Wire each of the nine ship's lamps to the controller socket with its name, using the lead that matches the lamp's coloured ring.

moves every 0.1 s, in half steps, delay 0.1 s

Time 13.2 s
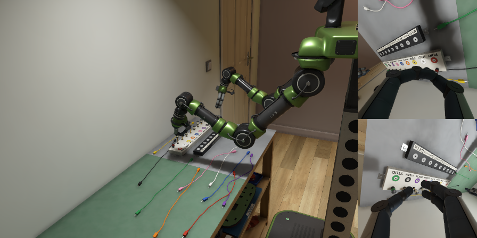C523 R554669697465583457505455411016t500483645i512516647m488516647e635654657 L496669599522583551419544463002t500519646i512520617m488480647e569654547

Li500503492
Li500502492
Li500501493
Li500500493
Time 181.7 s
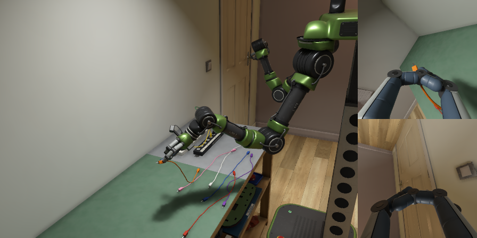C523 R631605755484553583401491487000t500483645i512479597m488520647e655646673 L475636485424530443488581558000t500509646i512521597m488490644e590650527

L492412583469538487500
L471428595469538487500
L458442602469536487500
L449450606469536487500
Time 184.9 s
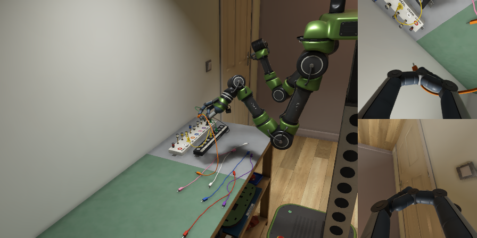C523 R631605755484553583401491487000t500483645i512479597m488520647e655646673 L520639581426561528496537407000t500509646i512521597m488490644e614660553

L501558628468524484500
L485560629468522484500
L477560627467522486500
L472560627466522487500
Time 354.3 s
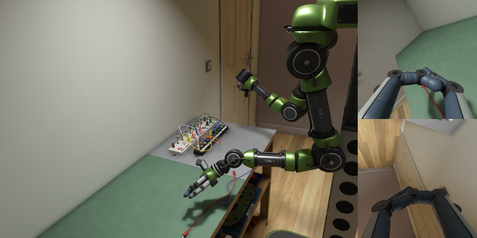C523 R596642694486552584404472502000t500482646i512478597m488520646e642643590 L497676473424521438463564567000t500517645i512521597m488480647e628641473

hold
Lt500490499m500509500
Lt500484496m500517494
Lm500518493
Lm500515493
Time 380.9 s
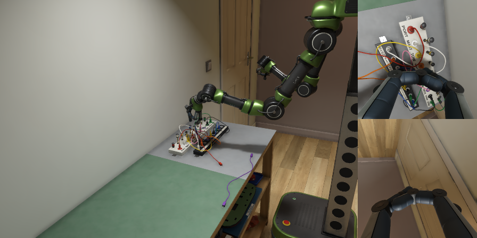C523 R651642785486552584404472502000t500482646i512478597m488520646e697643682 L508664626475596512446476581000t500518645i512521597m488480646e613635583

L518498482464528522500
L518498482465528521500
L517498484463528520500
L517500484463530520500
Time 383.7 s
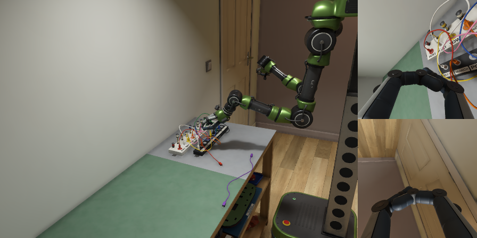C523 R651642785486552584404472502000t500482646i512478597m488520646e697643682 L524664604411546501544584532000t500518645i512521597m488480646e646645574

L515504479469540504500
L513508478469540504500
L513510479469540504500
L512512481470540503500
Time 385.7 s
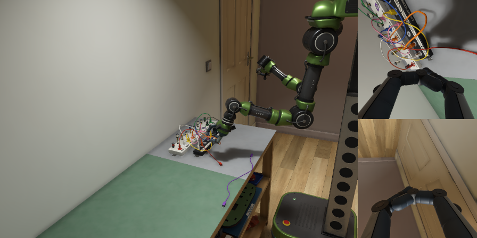C523 R651642785486552584404472502000t500482646i512478597m488520646e697643682 L531677593449572547510559420000t500518645i512521597m488480646e642645573

L508514488472538493500
L506508492480528495500
hold
hold
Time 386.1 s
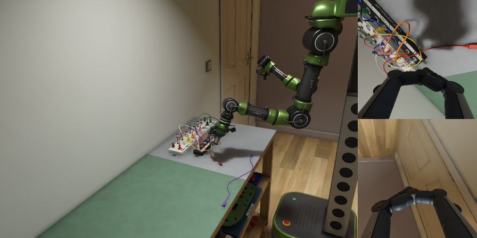C523 R651642785486552584404472502000t500482646i512478597m488520646e697643682 L532679591460579546497549413000t500518645i512521597m488480646e639644573

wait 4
L502500501
hold
hold
L504504497491514496500
L505508494481526493500
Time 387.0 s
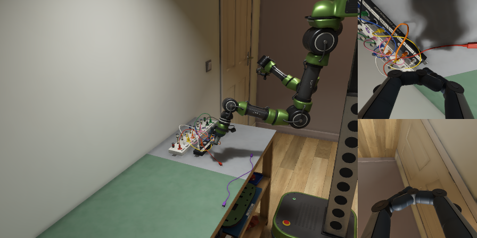C523 R651642785486552584404472502000t500482646i512478597m488520646e697643682 L532679591460579546496548413000t500518645i512521597m488480646e639644573

L505512489474536489500
L505514489472540488500
L505514489472540488500
L505514489473540487500
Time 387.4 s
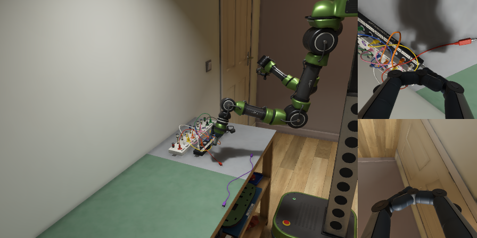C523 R651642785486552584404472502000t500482646i512478597m488520646e697643682 L533682590475588540479535409000t500518645i512521597m488480646e635643574

L505514489471540486500
L507514490471540486500
L506514492471540486500
L505512494472540484500
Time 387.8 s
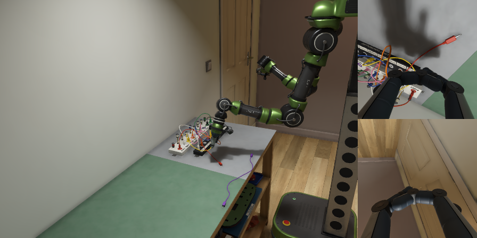C523 R651642785486552584404472502000t500482646i512478597m488520646e697643682 L534684588489595530463525411000t500518645i512521597m488480646e631642575

L504512493470540483500
L503512495470540483500
L503512495470538483500
L502512496471538481500
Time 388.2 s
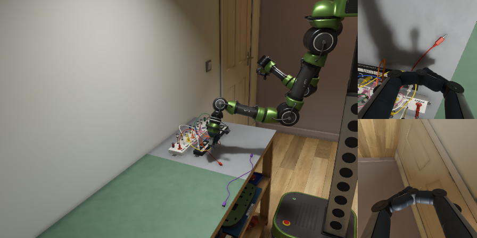C523 R651642785486552584404472502000t500482646i512478597m488520646e697643682 L535687587504599515445515418000t500518645i512521597m488480646e626641577

L502512496471538481500
L504512497472538479500
L503512499472538479500
L503510499472536479500
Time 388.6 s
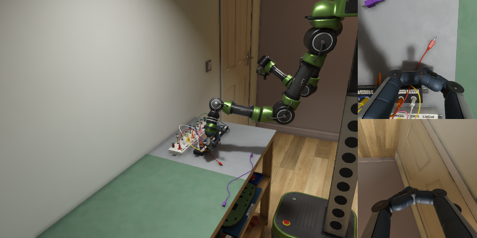C523 R651642785486552584404472502000t500482646i512478597m488520646e697643682 L535689586516599497429509430000t500518645i512521597m488480646e622639580

L501510498472536479500
L501510498470536479500
L503510499470536479500
L502510501471536477500
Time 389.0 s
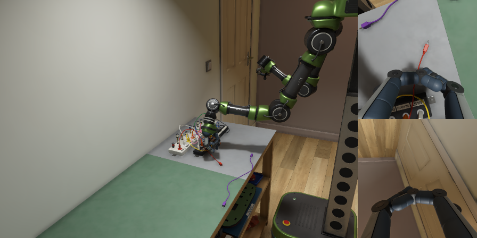C523 R651642785486552584404472502000t500482646i512478597m488520646e697643682 L536691585526594476417509444000t500518645i512521597m488480646e618637583

L502510501471534477500
L502510501471534477500
L503510499471534477500
L503510499470534474500
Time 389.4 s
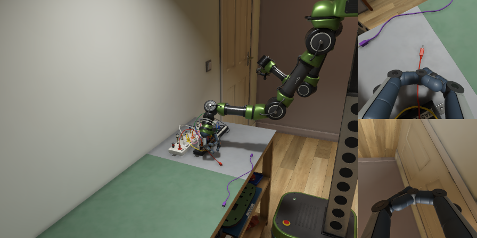C523 R651642785486552584404472502000t500482646i512478597m488520646e697643682 L536693585531584456409512460000t500518645i512521597m488480646e615635587

L503508499470532474500
L502508501470532474500
L502508501470532474500
L502508501470532474500
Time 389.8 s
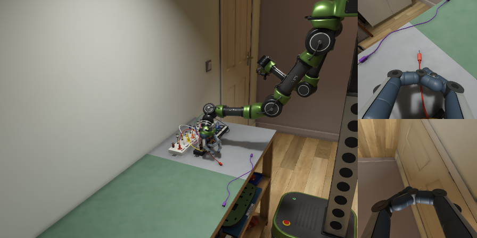C523 R651642785486552584404472502000t500482646i512478597m488520646e697643682 L536694585532568434405522476000t500518645i512521597m488480646e612633591

L503508499470530471500
L503508499470528474500
L503506499480520481500
L503502499489512490500
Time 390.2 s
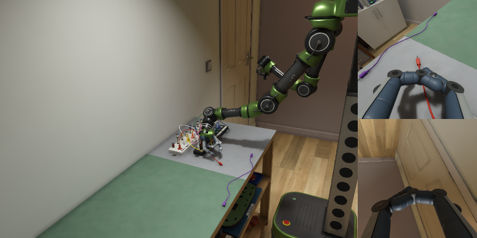C523 R651642785486552584404472502000t500482646i512478597m488520646e697643682 L536695584530552420407533487000t500518645i512521597m488480646e608630595

hold
hold
hold
hold
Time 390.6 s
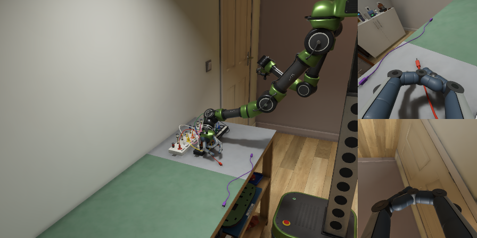C523 R651642785486552584404472502000t500482646i512478597m488520646e697643682 L536695584529550418407535488000t500518645i512521597m488480646e608630595

L512508472
L521518445500502500500
L524528434
L521530441500504500500
L514530462
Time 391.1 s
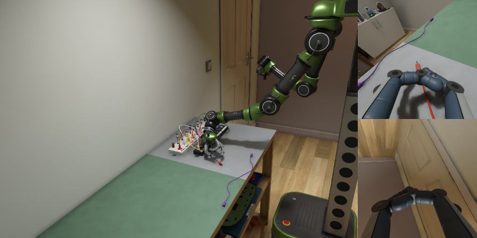C523 R651642785486552584404472502000t500482646i512478597m488520646e697643682 L539698577528550418407535489000t500518645i512521597m488480646e613634590

L509530478
L504526491500502500500
L502522496
hold
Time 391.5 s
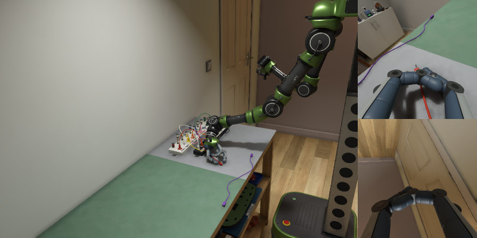C523 R651642785486552584404472502000t500482646i512478597m488520646e697643682 L540703573527550417407535490000t500517645i512521597m488480646e613634590

hold
Lt500503501
Lt500504502
Lt500506503
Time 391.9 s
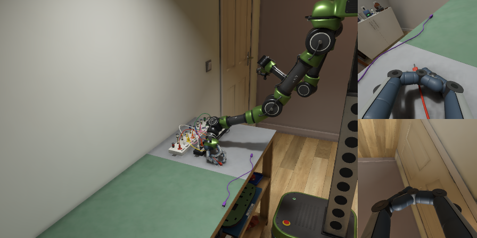C523 R651642785486552584404472502000t500482646i512478597m488520646e697643682 L539703573526549417406534490000t500516645i512521597m488480646e613634590

Lt500507503
Lt500504501m500515496
Lt500485496m500517494
Lt500481495m500516494
Lm500514494
Lt500486495m500516493
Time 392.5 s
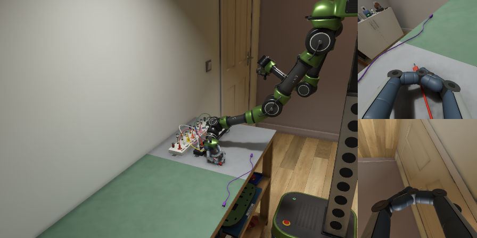C523 R651642785486552584404472502000t500482646i512478597m488520646e697643682 L539704573527549417407534491000t500509645i512521597m488489644e613634590

Lt500488495
hold
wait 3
L505484498502500501500
L505464498504498504500
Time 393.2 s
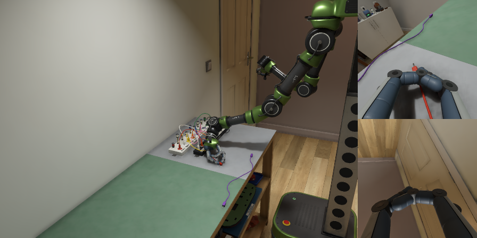C523 R651642785486552584404472502000t500482646i512478597m488520646e697643682 L540704573527550418407535491000t500508645i512521597m488489644e613634590

L502444501512494513500
L500434504522488522500
L499432511531486527500
L497428514538484528500
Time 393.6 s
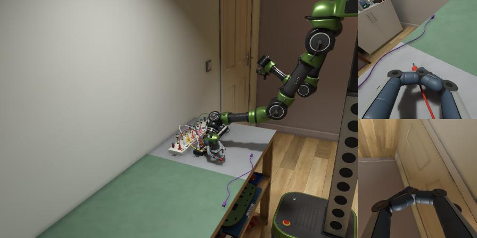C523 R651642785486552584404472502000t500482646i512478597m488520646e697643682 L539695574525561425404526489000t500508645i512521597m488489644e621638586

L495424520538486526500
L492420525541488525500
L492414530541490525500
L494410530544492524500
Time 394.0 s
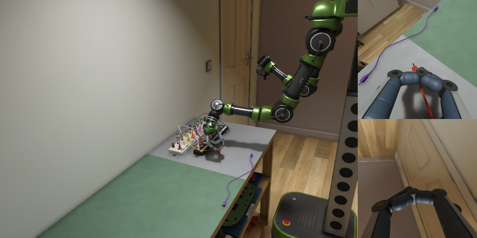C523 R651642785486552584404472502000t500482646i512478597m488520646e697643682 L538682579519580443402514487000t500508645i512521597m488489644e625640583

L493404532545494522500
L490404538546498521500
L485412553545504518500
L479424570541512516500
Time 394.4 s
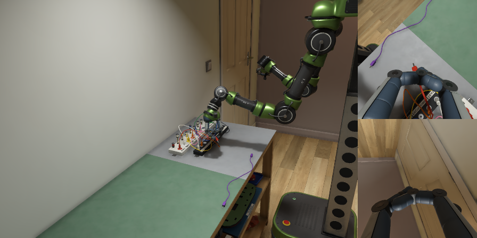C523 R651642785486552584404472502000t500482646i512478597m488520646e697643682 L535666587508595468401505489000t500508645i512521597m488489644e626641581

L472450591538522514500
L469472607535528515500
L467488611538524519500
L471498604541514521500
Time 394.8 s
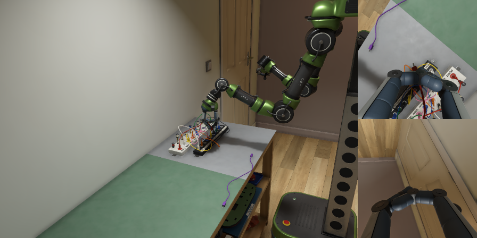C523 R651642785486552584404472502000t500482646i512478597m488520646e697643682 L530661602498599485400498501000t500508645i512521597m488489644e624640583

L478520585546506521500
L484546564547500521500
L491572536547500521500
L497592514547498521500
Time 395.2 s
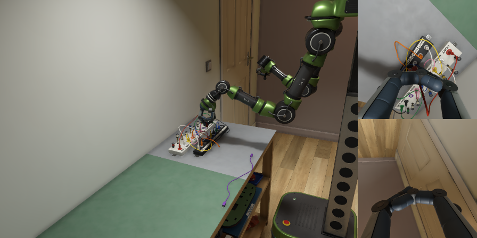C523 R651642785486552584404472502000t500482646i512478597m488520646e697643682 L526667615486598510401486502000t500508645i512521597m488489644e629641581

L502602501547500521500
L504604497546498521500
L503598504538498517500
L502586514529498514500
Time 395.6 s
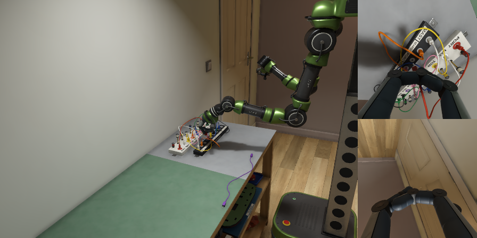C523 R651642785486552584404472502000t500482646i512478597m488520646e697643682 L526683617475591534403475496000t500508645i512521597m488489644e640644576

L497560528518498509500
L496534536
L496512530
L498502517
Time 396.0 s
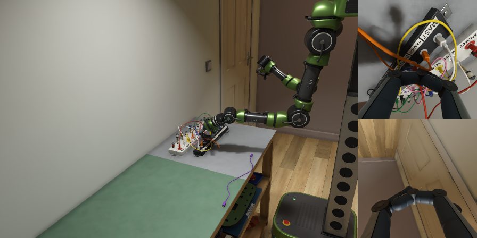C523 R651642785486552584404472502000t500482646i512478597m488520646e697643682 L525691622472587541404472494000t500508645i512521597m488489644e641644576

hold
hold
hold
hold
hold
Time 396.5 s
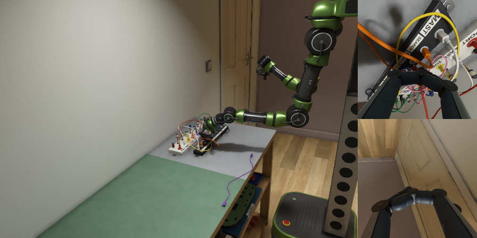C523 R651642785486552584404472502000t500482646i512478597m488520646e697643682 L525691623472587541404472494000t500508645i512521597m488489644e641644576

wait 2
L502478501
L503456504
L503434508
L501422512
L501420512
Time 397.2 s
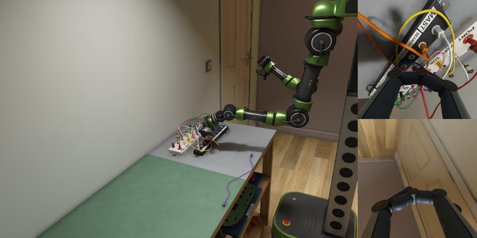C523 R651642785486552584404472502000t500482646i512478597m488520646e697643682 L525683624472587541404472494000t500508645i512521597m488489644e640644576

L501428507
L503452504
L502474501
hold
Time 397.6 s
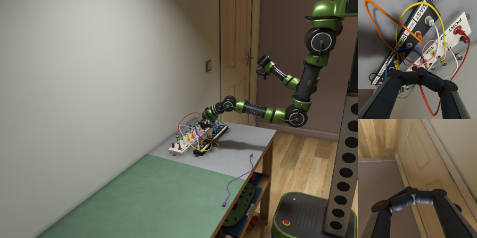C523 R651642785486552584404472502000t500482646i512478597m488520646e697643682 L525674625472587541404472493000t500508645i512521597m488489644e639644577

hold
hold
hold
hold
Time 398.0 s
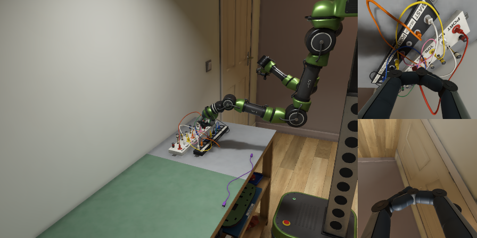C523 R651642785486552584404472502000t500482646i512478597m488520646e697643682 L525673625472587541404472494000t500508645i512521597m488489644e639644577

hold
hold
L504526506
L504556511
L504578509
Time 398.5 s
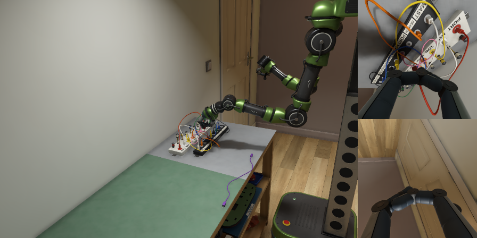C523 R651642785486552584404472502000t500482646i512478597m488520646e697643682 L525677626472587541404472494000t500508645i512521597m488489644e639644577

L504582504
L503572499
L503556499
L503536499
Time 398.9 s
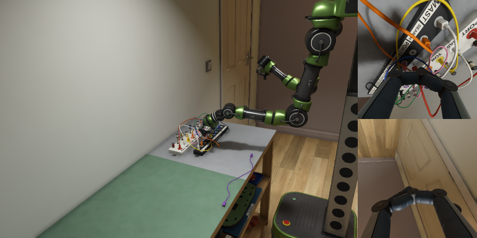C523 R651642785486552584404472502000t500482646i512478597m488520646e697643682 L525690627472587541404472494000t500508645i512521597m488489644e640644577

L503522499
hold
L501504498
hold
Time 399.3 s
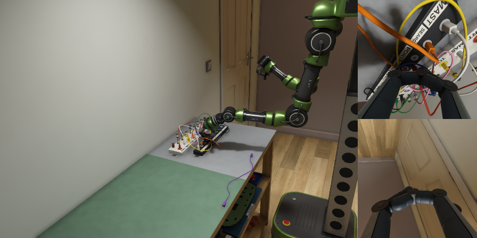C523 R651642785486552584404472502000t500482646i512478597m488520646e697643682 L526692627472587541404472494000t500508645i512521597m488489644e640644577

hold
hold
hold
hold
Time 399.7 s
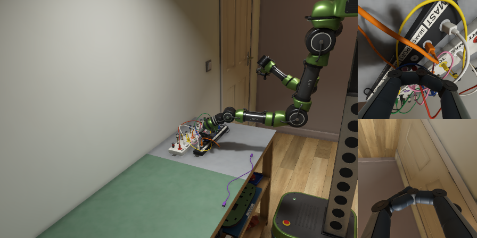C523 R651642785486552584404472502000t500482646i512478597m488520646e697643682 L525692627472587541404472494000t500508645i512521597m488489644e640644577

hold
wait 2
L502500496
L501500494
L499500488
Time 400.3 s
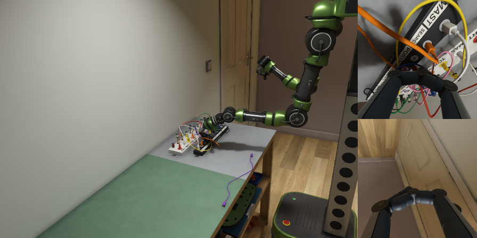C523 R651642785486552584404472502000t500482646i512478597m488520646e697643682 L525692627472587541404472494000t500508645i512521597m488489644e640644577

L499500484
L500498482
L500498482
L500498487
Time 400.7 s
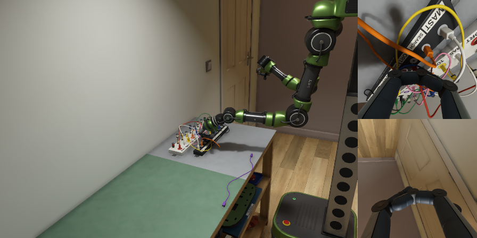C523 R651642785486552584404472502000t500482646i512478597m488520646e697643682 L525692624472587541404472494000t500508645i512521597m488489644e640644576

hold
hold
hold
hold
hold
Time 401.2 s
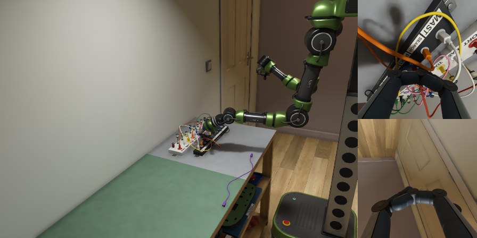C523 R651642785486552584404472502000t500482646i512478597m488520646e697643682 L525692623472587541404472494000t500508645i512521597m488489644e640644576

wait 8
L502502501
L501504503
L501508503
L500508500
L501512498
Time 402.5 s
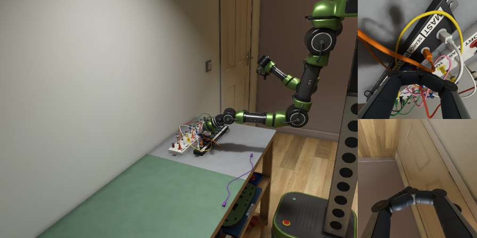C523 R651642785486552584404472502000t500482646i512478597m488520646e697643682 L525694624472587541404472494000t500508645i512521597m488489644e640644576

L502512496
L504512497
hold
hold
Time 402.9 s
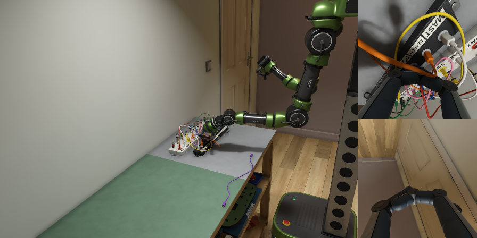C523 R651642785486552584404472502000t500482646i512478597m488520646e697643682 L525695623471587541404472493000t500508645i512521597m488489644e640644576

hold
L501508498
L501512498
L501516498
L503518499500500500500
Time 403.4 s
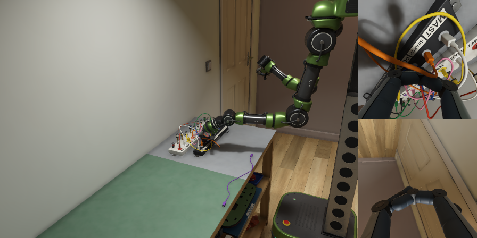C523 R651642785486552584404472502000t500482646i512478597m488520646e697643682 L525695623471586541404471493000t500508645i512521597m488489644e640644576

L503520499
L501522498
L501524498
L501526498
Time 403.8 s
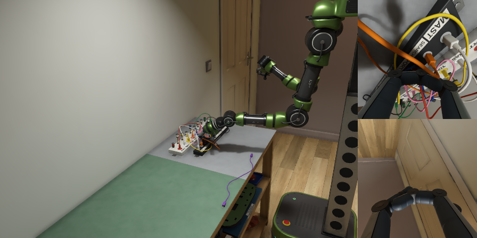C523 R651642785486552584404472502000t500482646i512478597m488520646e697643682 L525697623471586542405471493000t500508645i512521597m488489644e640644576

hold
hold
hold
hold
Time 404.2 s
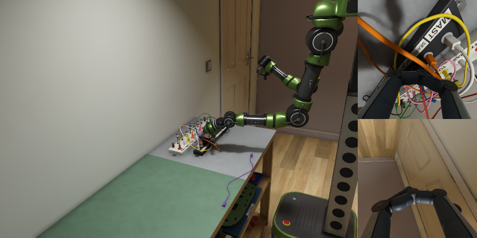C523 R651642785486552584404471502000t500482646i512478597m488520646e697643682 L525697624471586542405471493000t500508645i512521597m488489643e640644576

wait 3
L501510498
L502502496
L501496498
L501492498
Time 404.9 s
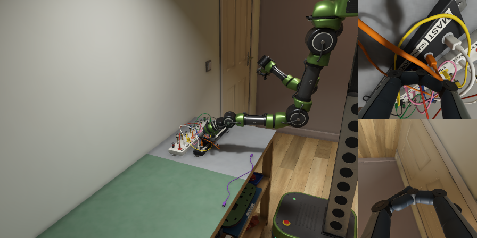C523 R651642785486552584404472502000t500482646i512478597m488520646e697643682 L525697623471586542404471493000t500508645i512521597m488489643e640644576

hold
hold
hold
Lt500504499m500498499
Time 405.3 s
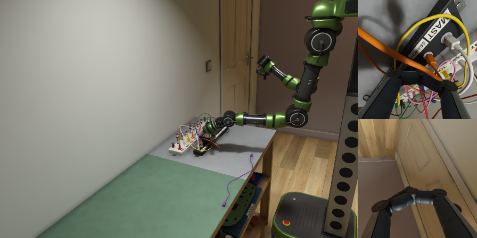C523 R651642785486552584404472502000t500482646i512478597m488520646e697643682 L525697623472587541404472494000t500508645i512521597m488489644e640644576

Lt500512499m500492498
Lt500510497m500492498
Lt500511499m500492498
Lt500503501m500494502
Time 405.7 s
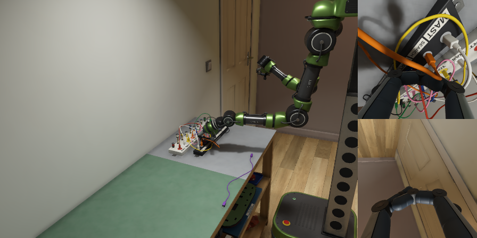C523 R651642785486552584404472502000t500482646i512478597m488520646e697643682 L525696623471586541404471493002t500520643i512521597m488480642e640644576

Lt500499502m500498503
Lm500502503
Lt500497501m500502503
hold
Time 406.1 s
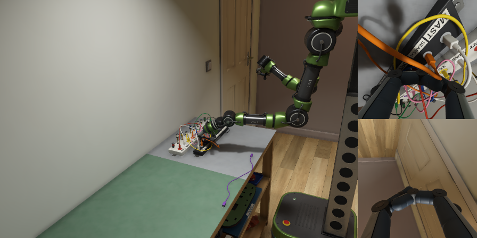C523 R651642785486552584404472502000t500482646i512478597m488520646e697643682 L525697623471586541404472493001t500518645i512521597m488480645e640644576

hold
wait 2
L504486491
L511468483
L515444474
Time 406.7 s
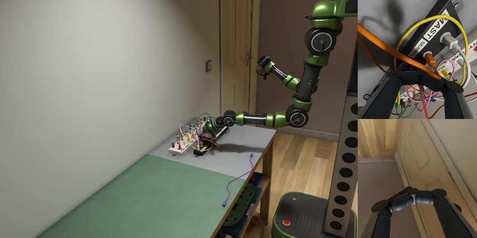C523 R651642785486552584404472502000t500482646i512478597m488520646e697643682 L525695622471586541404471493000t500517646i512521597m488480647e641644576

L519430471
L515442479
L511466487
hold
